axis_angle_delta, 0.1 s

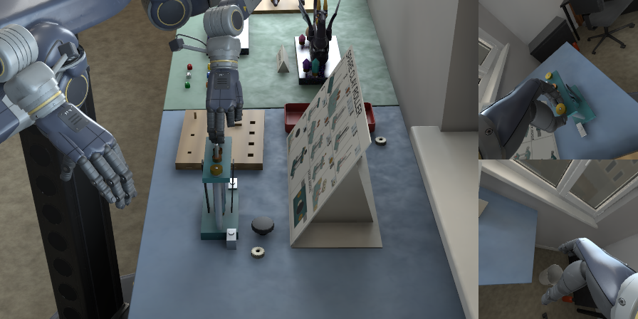R 361 -471 386, 0 0 -100, 100 0 0, 96, tips 15 -12 123, 21 106 124, 4 106 125, -13 107 122, -28 104 102. L 308 16 182, 0 0 -100, -42 91 0, 23, tips 16 -28 124, 23 -65 125, 6 -66 125, -10 -42 56, -22 -42 51. Base. Camera 1014 -1256 1100, -38 73 -56, 90 44 -3

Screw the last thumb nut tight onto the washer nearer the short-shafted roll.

right position: 0.0 0.0 0.0
left position: 0.1 0.0 0.0; rotation: 0.00 0.00 1.00 18.5; gripper: 2.2; thumb: 0.0 0.0 0.0; index: 0.0 0.0 0.0; middle: 0.0 0.0 0.0; ring: 0.0 0.0 0.0; little: 0.1 0.1 0.1
base: 0.0 0.0 0.0
